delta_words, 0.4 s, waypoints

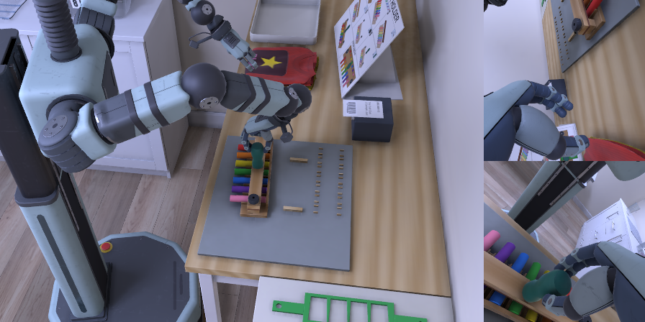R 4 1005 1036, 0 100 -1, -95 0 30, 27, tips 12 19 104, 20 59 105, 5 59 105, -8 34 54. L -18 977 1376, 43 85 30, -58 0 82, 36, tips 13 -15 104, 20 -64 105, 5 -64 105, -8 -34 56. Base. Camera 1908, -3 71 70, 100 4 0

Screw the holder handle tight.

R left 1 up 1 cw 47 close 15t503518496i498491498m499492498r500500496 L left 1 tipaway 0 close 1t500500500i500500500m500500500r500500500 B500500500
